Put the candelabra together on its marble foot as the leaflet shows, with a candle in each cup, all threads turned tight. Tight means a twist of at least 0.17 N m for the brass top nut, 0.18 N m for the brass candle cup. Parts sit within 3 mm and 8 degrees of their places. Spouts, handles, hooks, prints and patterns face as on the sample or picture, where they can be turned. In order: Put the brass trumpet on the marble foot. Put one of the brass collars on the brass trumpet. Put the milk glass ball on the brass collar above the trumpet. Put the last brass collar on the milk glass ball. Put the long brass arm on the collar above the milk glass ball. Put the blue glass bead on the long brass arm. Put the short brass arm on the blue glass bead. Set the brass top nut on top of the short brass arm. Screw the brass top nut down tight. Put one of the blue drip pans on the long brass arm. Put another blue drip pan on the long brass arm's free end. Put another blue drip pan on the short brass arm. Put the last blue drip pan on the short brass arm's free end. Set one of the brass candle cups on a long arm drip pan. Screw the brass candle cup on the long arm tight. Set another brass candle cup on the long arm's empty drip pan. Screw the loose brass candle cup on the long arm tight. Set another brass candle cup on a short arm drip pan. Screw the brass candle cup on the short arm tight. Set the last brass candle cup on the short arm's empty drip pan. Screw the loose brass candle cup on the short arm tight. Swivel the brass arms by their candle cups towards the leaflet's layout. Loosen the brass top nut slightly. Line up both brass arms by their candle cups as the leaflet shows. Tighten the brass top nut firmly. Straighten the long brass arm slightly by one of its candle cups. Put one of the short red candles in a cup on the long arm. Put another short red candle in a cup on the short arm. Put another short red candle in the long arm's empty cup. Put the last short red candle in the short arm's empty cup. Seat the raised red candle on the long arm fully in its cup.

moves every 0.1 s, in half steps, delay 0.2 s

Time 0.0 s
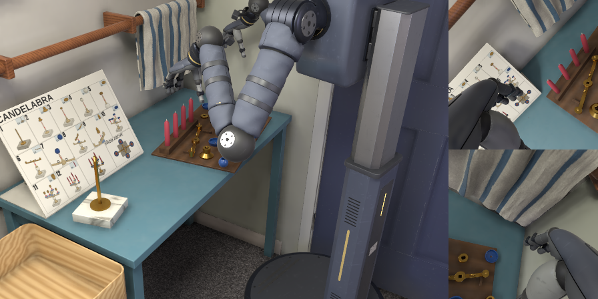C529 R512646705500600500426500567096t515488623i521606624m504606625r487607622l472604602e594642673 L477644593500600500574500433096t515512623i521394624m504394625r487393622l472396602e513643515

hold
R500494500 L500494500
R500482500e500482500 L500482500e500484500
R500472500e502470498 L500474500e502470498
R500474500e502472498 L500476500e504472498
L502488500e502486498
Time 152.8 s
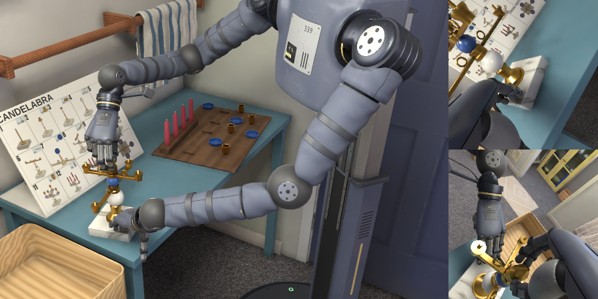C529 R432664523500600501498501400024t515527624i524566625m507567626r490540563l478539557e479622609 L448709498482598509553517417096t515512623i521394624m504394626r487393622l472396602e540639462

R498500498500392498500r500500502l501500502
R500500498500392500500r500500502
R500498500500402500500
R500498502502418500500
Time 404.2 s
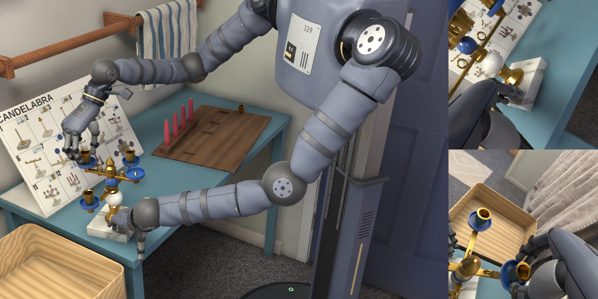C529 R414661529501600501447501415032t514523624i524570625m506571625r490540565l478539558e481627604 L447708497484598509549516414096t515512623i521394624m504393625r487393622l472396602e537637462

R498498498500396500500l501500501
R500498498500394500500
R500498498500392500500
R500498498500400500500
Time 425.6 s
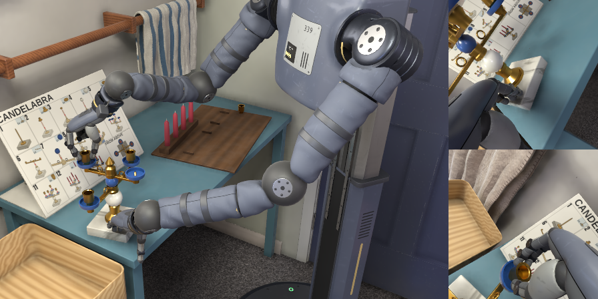C529 R413662528500600500400500504018t514529624i524560625m507564625r490543556l478542551e487636588 L447709497483598509550517415096t515512623i521394624m504393625r487393622l472396602e537637463

R500500500500510500500
R500500502500518500500e495498488
R500500502500522500500
R500500502500522500500
R500500502500514498500
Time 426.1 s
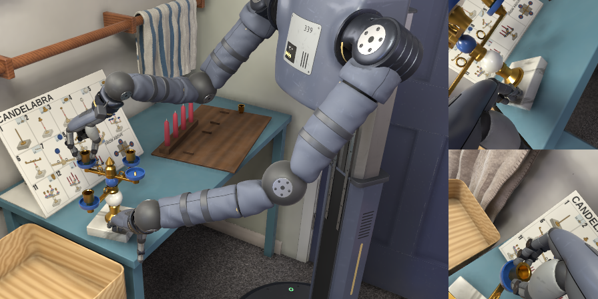C529 R413662528500600500400500508018t514529624i524560625m507564625r490543556l478542551e487636586 L447709497483598509550517415096t515512623i521394624m504394625r487393622l472396602e537637463

hold
R500500500500502500500
hold
R500500502500504500500
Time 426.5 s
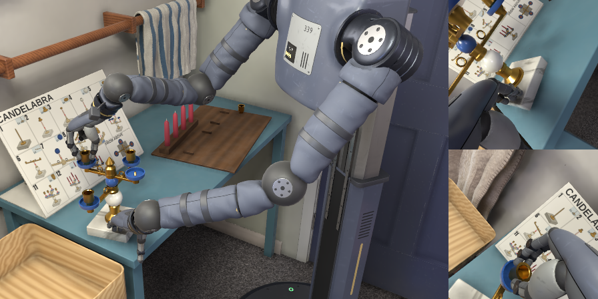C529 R413662528500600500402500520018t514529624i524560625m507564625r490543556l478542551e487636584 L447709497483598509550517415096t515512623i521394624m504394625r487393622l472396602e537637463

R500500502500510500500 Lm500502501
R500498500500518500500
R500500500500522500500
R500500502500522500500
R500498502500514498500
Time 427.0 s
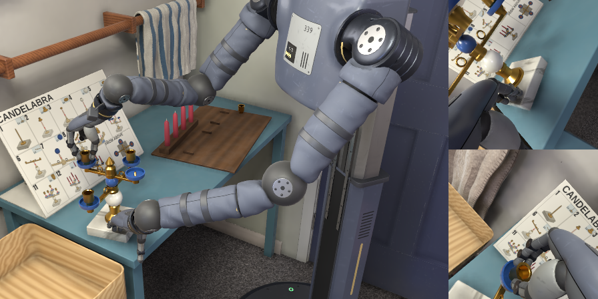C529 R413662528500600500403500524018t514529624i524560625m507565626r490543556l478542551e487636582 L447709497483598509550517415096t515512623i521394624m504394625r487393622l472396602e537637463

Rt511520493m498486494
R500500502500504500500
hold
Rm500488495
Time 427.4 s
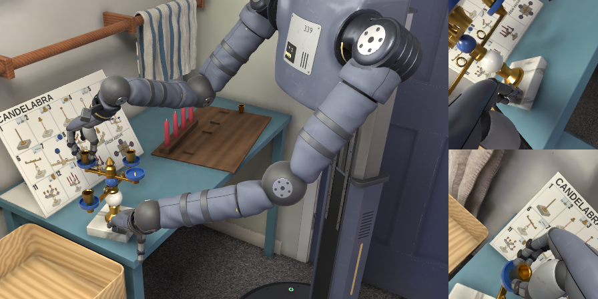C529 R413662528501600500406501535018t513529624i524559625m506565626r490543556l478542551e487636579 L447709497483598510550517415096t515512623i521394624m504394625r487393622l472396602e537637463

Rt509515496i498494498m501491497
Rt503505499i499498499m500497499 Lm500503501
R500498502t500499500i500501500m500501500
Rt500498500i500502500m499502500
Rt500497500i500503500m500503500
Rt500496500i500504500m500504500
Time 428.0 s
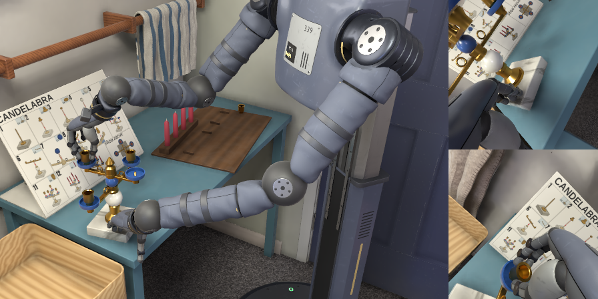C529 R413661528500600500407500536021t513528624i525561625m505566626r490543556l478542551e487636579 L447709497483598510550517415096t515512623i521394624m504394625r487393622l472396602e537637463

Rt501492500i500512500m501507500r500500503l500498504
Rt502494500i500513499r500499504l500499503
R498500498i499508500m501504500r500498507l501498505
Ri499501500r500499504
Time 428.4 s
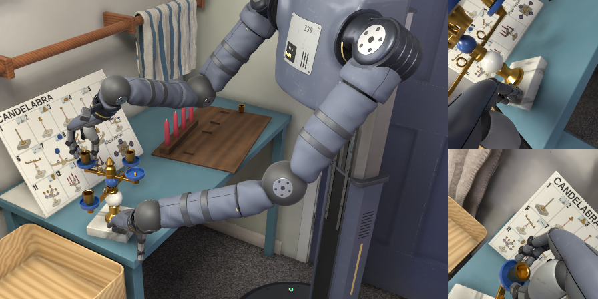C529 R413661529500600500407500536034t514522624i525570625m505571626r490542557l478541553e487636579 L447709497483598509550517415096t515512623i521394624m504394626r487393622l472396602e537637463

Rr500501503l500500502
R500500500r500500502l500500502
R500498500r500500502 Lm500502500
Rl501500502
R498496500r500500502l501500502
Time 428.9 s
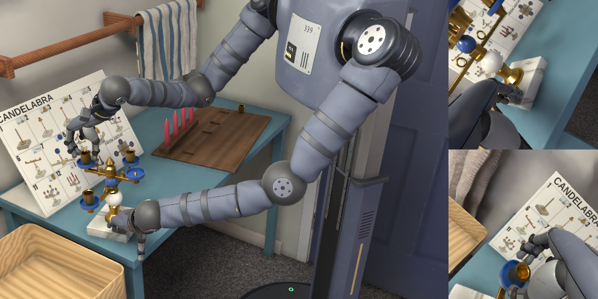C529 R413661529500600500407500536040t515519624i524574625m506574626r490542563l478540556e487636579 L447709497483598509550517415096t515512623i521394624m504394626r487393622l472396602e537637463

R500488500
R502478504r500499501
R505470518
R513468539500502500500
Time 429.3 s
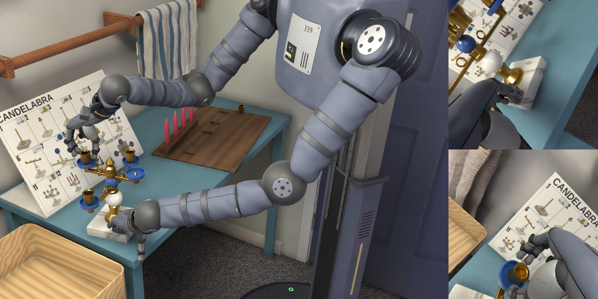C529 R413660529500600500407500536040t515519624i524574625m506574626r490541566l479539559e487636579 L447709497483598509550517415096t515512623i521394624m504394625r487393622l472396602e537637463

R524480574500504500500
R534492603500506500500
R541504618500508498500e542514600 Lm500503501
R542512624500508498500
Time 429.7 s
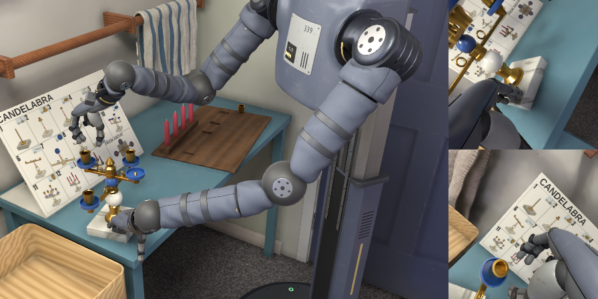C529 R415654535500600500407500537040t515519624i524574625m506574626r490540566l479539559e488637586 L447709497483598509550517415096t515512623i521394624m504393625r487393622l472396602e537637463

R542518624500508500500
R542522624502508500500
R540524624502508498500
R541524622500508498500
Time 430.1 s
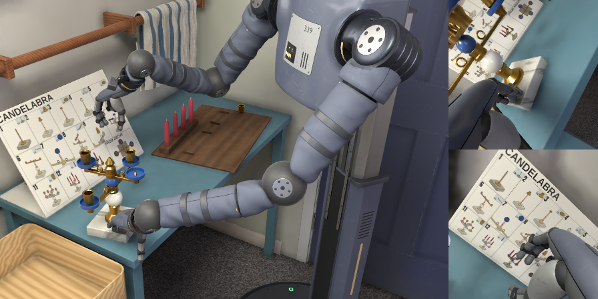C529 R426656565500600499410500543040t515519624i524574625m506574626r490540566l479539559e500639608 L447709497483598509550517415096t515512623i521394624m504394625r487393622l472396602e537637463

R545524620500510500500 Lm501502501
R549524620502512500500
R553526618502512500500e595468562
R555526617500514500500e598466550
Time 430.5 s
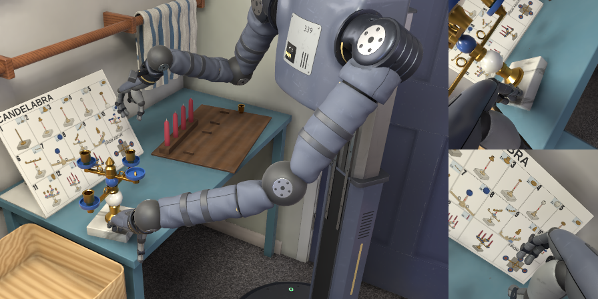C529 R435661592500600499413500549040t515519624i524574625m506574626r490540566l479539559e519636628 L447709497483598509550517415096t515512623i521394624m504394625r487393622l472396602e537637463

R557526617500516500500
R561526615502518498500
R565526613502520498500
R567526612502520500500 Lm500502501
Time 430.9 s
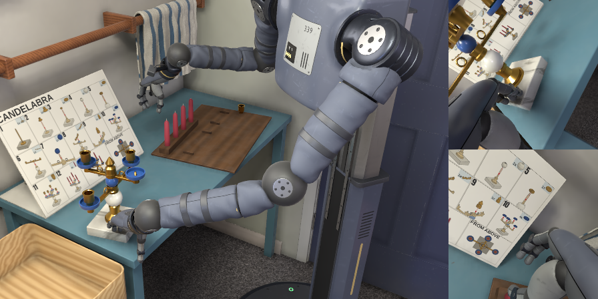C529 R446666615500600499418500557040t515519624i524574625m506574626r490540566l479539559e541629639 L447709497483598509550517415096t515512623i521394624m504394625r487393622l472396602e537637463

R572528608500522500500e583474496
R574526606500524500500e575472494
R576526604502526500500e567478485
R578526602502526500500e560482481
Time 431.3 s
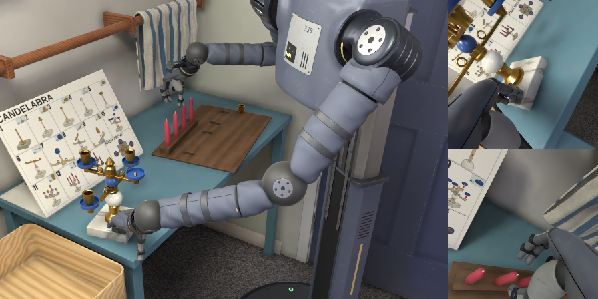C529 R463672643500600499428501570040t515519624i524574625m506574626r490540566l479539559e561623639 L447709497483598509550517415096t515512623i521394624m504394626r487393622l472396602e537637463

R580524601500528500500e551502464
R585524597500530498500e541512459
R587528593502530498500
R587528595502530500500e524510470
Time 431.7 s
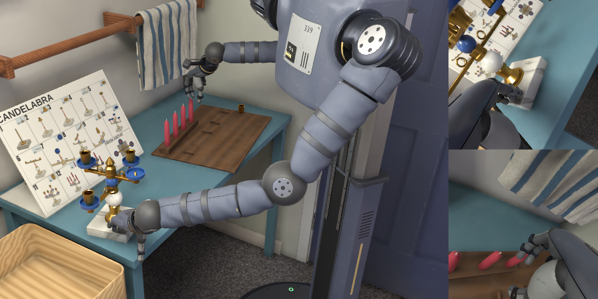C529 R480678666500600499444501583040t515519624i524574625m506574626r490540566l479539559e574620634 L447709497483598509550517415096t515512623i521394624m504394626r487393622l472396602e537637463

R587530595500530500500e512518469 Lm500502500
R585532593500530500500e503512482
R585536593502530500500e498504498
R583540591502530498500e491502507
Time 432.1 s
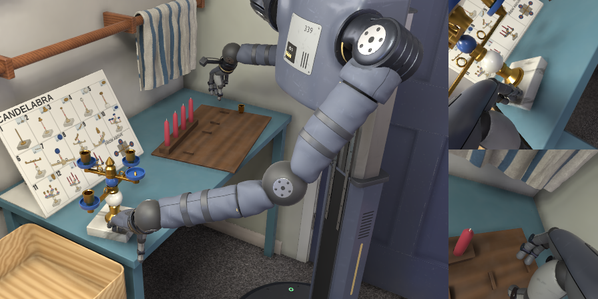C529 R498683685500600499462501592040t515519624i524574625m506574626r490540566l479539559e580623627 L447709497483598509550517415096t515512623i521394624m504394626r487393622l472396602e537637463

R570544578502526498500e483506511
R555546561502520500500
R533542539500514500500
R515532519 Lm501502501
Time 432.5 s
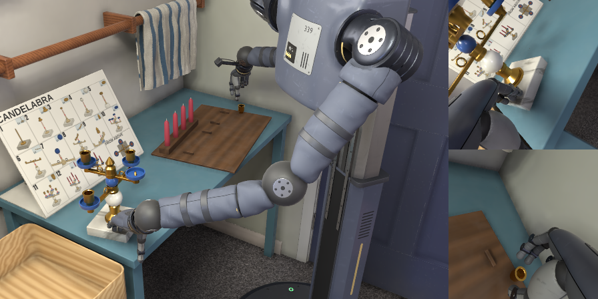C529 R517691705500600499484501599040t515519624i524574625m506574626r490540566l479539559e578623628 L447709497483598509550517415096t515512623i521394624m504394625r487393622l472396602e537637463

R504516504
R500504500
hold
hold
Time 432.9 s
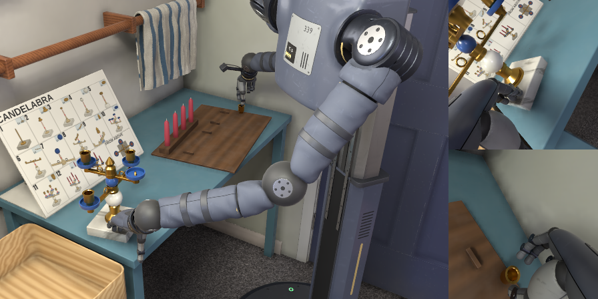C529 R523700712500600499492501600040t515519624i524574625m506574626r490540566l479539559e575625629 L447709497483598509550517415096t515512623i521394624m504394625r487393622l472396602e537638463

hold
hold
R498498500
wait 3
R498508500502502500500
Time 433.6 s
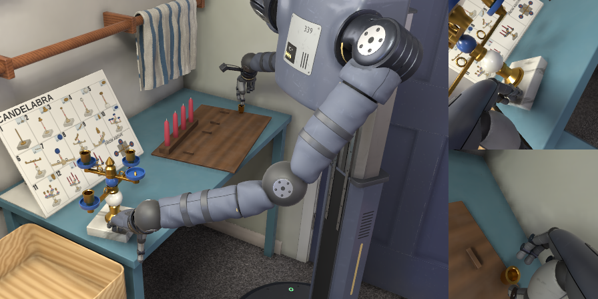C529 R523700712500600499492501600040t515519624i524574625m506574626r490540566l479539559e574625629 L447709497483598509550517415096t515512623i521394624m504394625r487393622l472396602e537638463

R498518500
R500528498
R498532500
R500526500 Lm500502500
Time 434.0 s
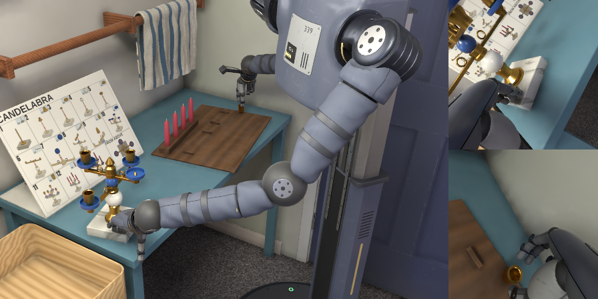C529 R523702712500600500493500600040t515519624i524574625m506574626r490540566l479539559e573626629 L447709497483598509550517415096t515512623i521394624m504394625r487393622l472396602e537638463

R500516500
hold
hold
hold
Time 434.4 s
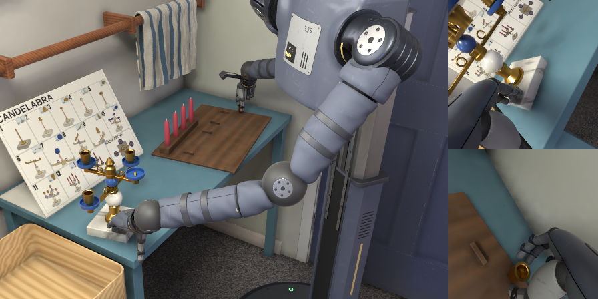C529 R523707712500600500493500600040t515519624i524574625m506574626r490540566l479539559e571628628 L447709497483598509550517415096t515512623i521394624m504394625r487393622l472396602e537638463

Rt500505500i500495500m501494499 Lm500503501
hold
R500500498i500495500m500495500
Rt500504500i500495500m500495500
R498500500500502500500i500495500
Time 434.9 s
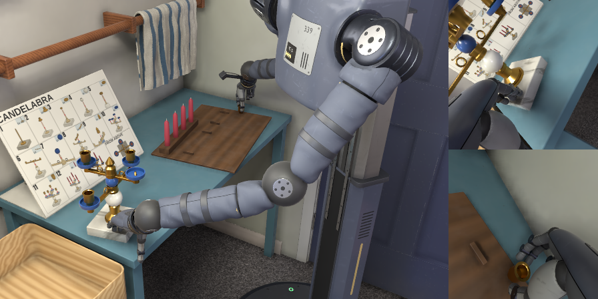C529 R523707712500600500493500600034t515522624i524571625m506571625r490540566l479539559e571628628 L447709497483598509550517415096t515512623i521394624m504394625r487393622l472396602e537638463

R498500500t500504500i500495500m500495500
Rt500504500i500495500m500495500 Lm500503501
Rt500499500i500497500m500499500
R500500500500498500500t500505499i499498499m500498499
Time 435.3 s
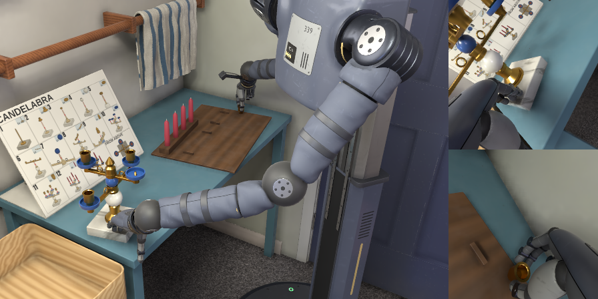C529 R523707712500600500494500600024t515526624i524565625m506565625r490540566l479539559e571628628 L447709497483598509550517415096t515512623i521394624m504394625r487393622l472396602e537638463

Rt501511497i499496498m500496498r500500497l500500498
Rt501513497
R498498500t501510498r500500497l501500497 Lm501502501
R498488500i499495499m500495498r500500497
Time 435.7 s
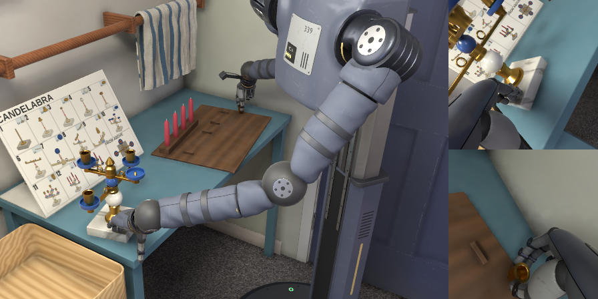C529 R523707712500600500493500600021t515527624i524563625m506563625r490540565l479539559e571628628 L447709497483598509550517415096t515512623i521394624m504394625r487393622l472396602e537638463

R498478496l501501498
R495472484500498500500r500500497l500500498
R489470467500492500500t501511497l500500498 Lm500502501
R479468440500484500500t501512497i499494498m499494498r500501497l500500498
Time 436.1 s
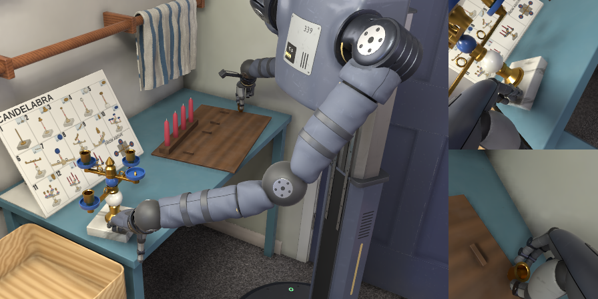C529 R523705712500600500493500600021t515528624i524563625m507563625r490540561l479540556e572628628 L447709497483598509550517415096t515512623i521394624m504394625r487393622l472396602e537638463

R467466415500478500500t501513496i499493498l500501498
R458464396500474500500t501514496m500493497r500501498l500501498
R457464386500470500500r500501498e543488463
R455468382498470500500l500501499e539488467
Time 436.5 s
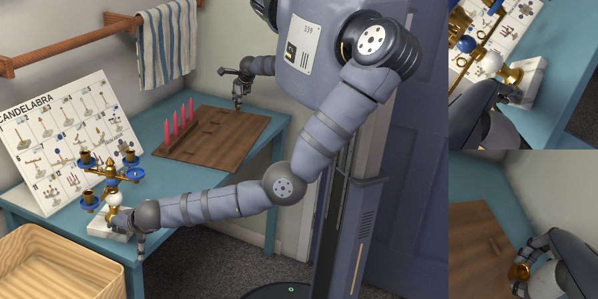C529 R519699702500600501484499599020t515528624i524563625m506563625r490541559l479540553e580627622 L447709497483598509550517415096t515512623i521394624m504394626r487393622l472396602e537638463

R453470382498470500500e531492468
R453472380500468500500r500501499l500501499e524496470
R453472380500468500500e520496473
R453472380498464500500
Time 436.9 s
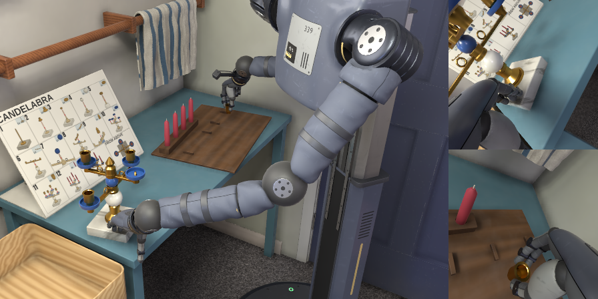C529 R508690674500600501461499592020t515528624i524563625m507563625r490542557l478541552e588625614 L447709497483598509550517415096t515512623i521394624m504394626r487393622l472396602e537637463

R453472382498458500500
R453472382498454500500
R453472382498448500500 Lm500502500
R455474382498442500500
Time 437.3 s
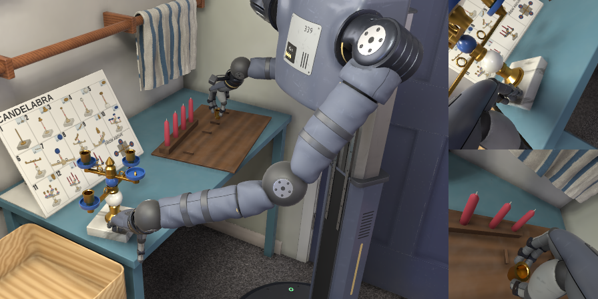C529 R498684647500600501437499577020t515528624i524563625m507563625r490543556l478542551e592624609 L447709497483598509550517415096t515512623i521394624m504394626r487393622l472396602e537637463

R455474384500438500500
R456474390500434500500e470480572
R460476399498432500500
R461478405498434500500
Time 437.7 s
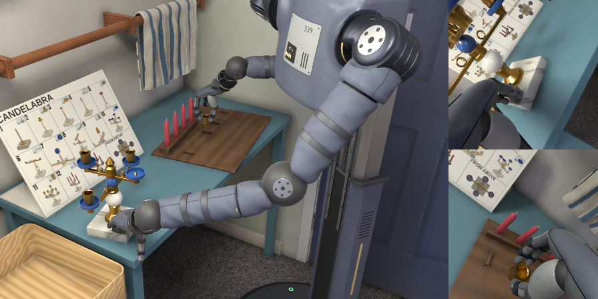C529 R488678621500600501410499544020t515528624i524563625m507563625r490543556l478542551e591622615 L447709497483598509550517415096t515512623i521394624m504393625r487393622l472396602e537637463

R463480409498434500500
R465480413498434500500
R466480419498434500500
R468482423500434500500 Lm501503501
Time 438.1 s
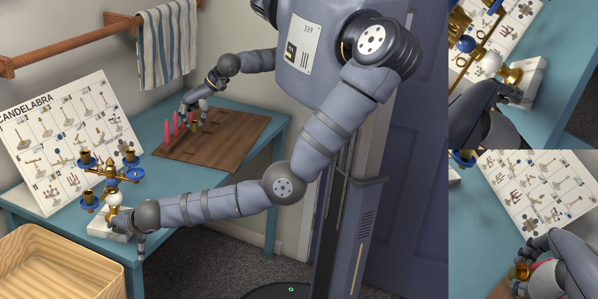C529 R480672600499600501400499495020t515528624i524563625m507563625r490543556l478542551e578618633 L447709497483598509550517415096t515512623i521394624m504394625r487393622l472396602e537637463

R468482425500434500500
R468482427498432500500
R469484429498434500500
R469484431498434500500
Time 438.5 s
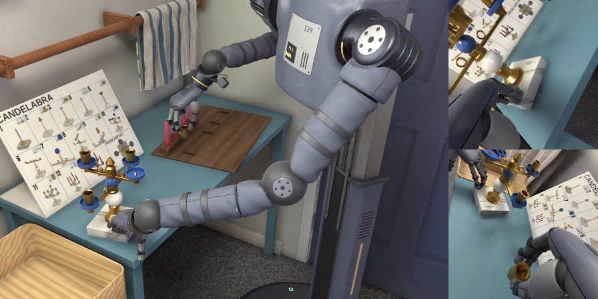C529 R474668582499600501415500448020t515528624i524563625m507563625r490543556l478542551e553613649 L447709497483598509550517415096t515512623i521394624m504394625r487393622l472396602e537637463

R471484434498434500500
R470484442500438500500e375468486
R470484446500442500500e421526464 Lm500502501
R470484442500440500500e438558447
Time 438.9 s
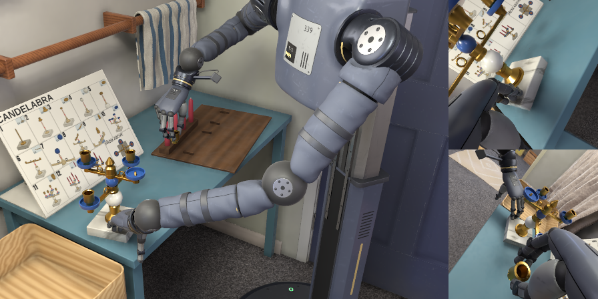C529 R468665566500600500452500412020t515528624i524563625m507563625r490543556l478542551e519602655 L447709497483598509550517415096t515512623i521394624m504394625r487393622l472396602e537637463

R473482438498436500500e433562435
R471482436498434500500
R471484436498434500500
R473482436500434500500
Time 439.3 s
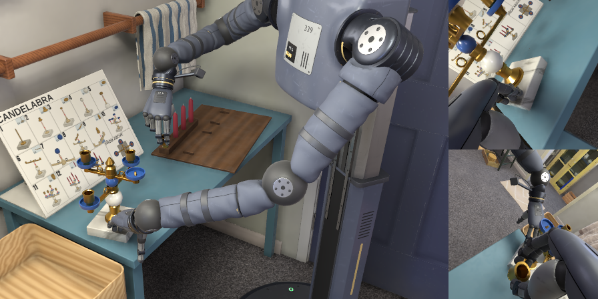C529 R463662555500600500490500401020t515528624i524563625m507563625r490543556l478542551e503611644 L447709497483598509550517415096t515512623i521394624m504394625r487393622l472396602e537637463

R475482436500434500500
R473482436500434502500
R473484436500436502500
R475484436500436500500
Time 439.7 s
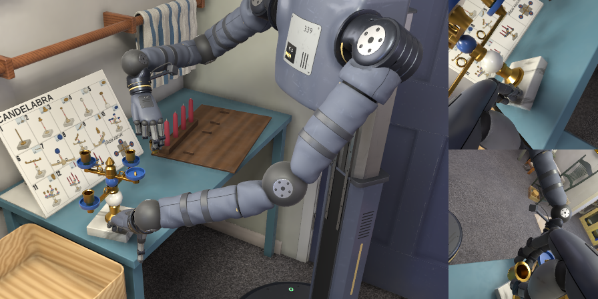C529 R457658539501600500546500411020t515528624i524563625m507563625r490543556l478542551e486620624 L447709497483598509550517415096t515512623i521394624m504394625r487393622l472396602e537638463

R475484438500436500500
R476484442500442500500 Lm500502500
R482488450500450500500e458462418
R487492465500462500500e468460445
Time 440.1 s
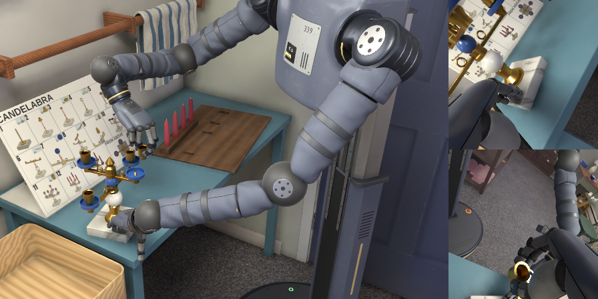C529 R452655525500600500583500444020t515528624i524563625m507563625r490543556l478542551e472619599 L447709497483598509550517415096t515512623i521394624m504394625r487393622l472396602e537638463

R490494479500476500500e479470464
R495496490498488500500
hold
hold
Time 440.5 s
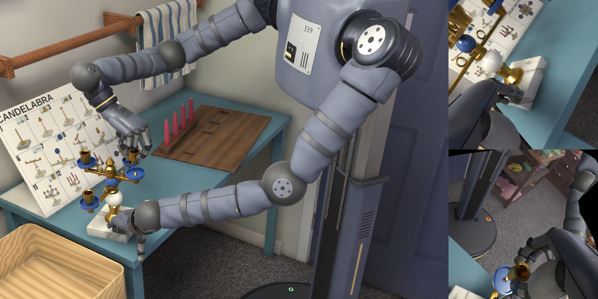C529 R448653517501600500596499471020t515528624i524563625m507563625r490543556l478542551e465612585 L447709497483598509550517415096t515512623i521394624m504393625r487393622l472396602e537637463

hold
hold
R500510500 Lm500503501
R500520502
R500526502
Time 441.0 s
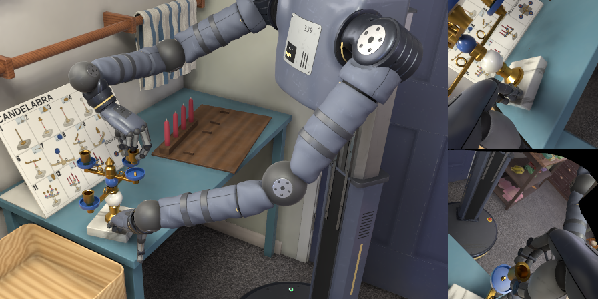C529 R448652517501600499596499473020t515528624i524563625m507563625r490543556l478542551e465611584 L447709497483598509550517415096t515512623i521394624m504393625r487393622l472396602e537637463

R500528500
R500524500
R500516500 Lm501502501
R500508500
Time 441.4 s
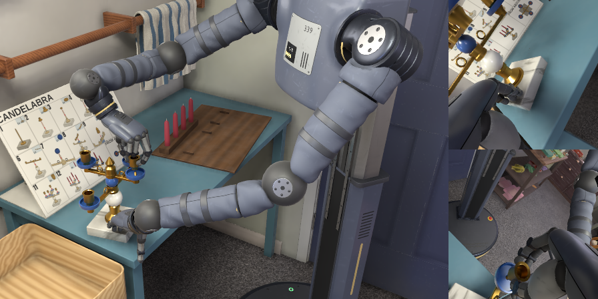C529 R448658517501600499596499473020t515528624i524563625m507563625r490543556l478542551e466613584 L447709497483598509550517415096t515512623i521394624m504394625r487393622l472396602e537637463

hold
Lm500503501
hold
hold
R498504500 L502502498
